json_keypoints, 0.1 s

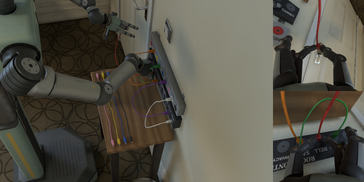R 655 106 105, 55 20 -81, -11 98 17, 5, tips 0 -12 143, 23 77 145, 0 11 146, -23 78 145. L 549 333 259, 66 28 -70, -54 82 -19, 7, tips 0 12 145, 23 -78 145, 0 -12 146, -23 -78 146. Base. Camera 241 -971 1551, 17 55 -82, 97 -24 4
{"right": {"points": [589.0, 81.2, 201.8, 656.7, 93.3, 102.7, 653.9, 118.0, 107.0], "thumb": [0.0, -11.6, 142.5], "index": [23.0, 77.5, 144.9], "middle": [0.0, 11.4, 146.4], "ring": [-23.0, 77.6, 144.7]}, "left": {"points": [469.6, 299.7, 342.5, 541.9, 343.8, 256.5, 556.6, 321.7, 261.7], "thumb": [0.0, 12.3, 144.7], "index": [23.0, -78.1, 145.5], "middle": [0.0, -12.4, 146.3], "ring": [-23.0, -78.1, 145.5]}, "base": [0.0, 0.0, 0.000]}

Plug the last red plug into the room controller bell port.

{"right": {"points": [591.6, 80.4, 202.0, 659.8, 94.9, 103.8, 657.6, 114.5, 107.2], "thumb": [0.0, 16.9, 125.0], "index": [23.0, 76.9, 145.2], "middle": [0.0, -34.8, 110.4], "ring": [-23.0, 77.6, 144.6]}, "left": {"points": [470.9, 300.0, 341.8, 545.1, 341.2, 256.3, 555.9, 324.8, 260.2], "thumb": [0.0, -4.0, 137.5], "index": [23.0, -78.0, 145.5], "middle": [0.0, 11.5, 134.4], "ring": [-23.0, -78.0, 145.6]}, "base": [0.1, 0.0, 0.000]}
